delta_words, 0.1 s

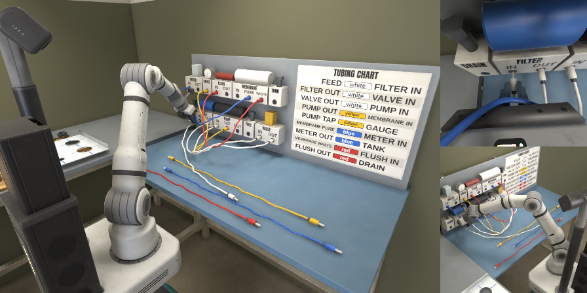R -145 438 1341, 38 80 47, 76 1 -65, 13. Camera 531, -1 40 92, 100 2 0

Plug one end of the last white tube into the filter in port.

R right 3 away 4 tipaway 0 close 13
